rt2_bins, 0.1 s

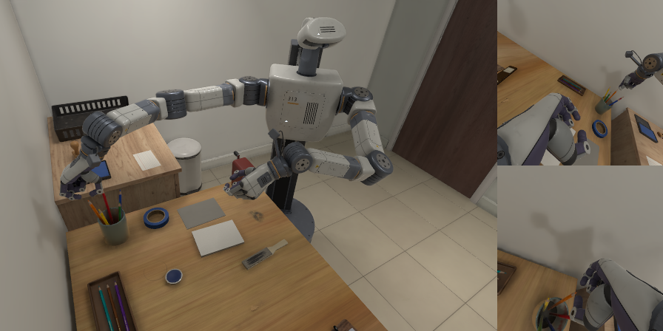R 648 -631 132, -1 12 -99, 36 -93 -11, 10, tips 17 29 106, 18 65 108, 6 43 75, -10 40 66, -22 40 59. L 555 -242 166, -32 -81 -49, -94 31 12, 10, tips 17 -29 107, 18 -64 107, 6 -43 74, -10 -40 67, -21 -39 60. Camera 1222 -166 732, -80 -2 -59, -8 99 7

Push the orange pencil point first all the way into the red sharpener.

0 127 129 120 128 128 128 228 128 128 128 128 128 128 128 128 128 128 128 128 128 128 128 128 128 128 128 128 128 229 128 128 128 128 128 128 128 128 128 128 128 128 128 128 128
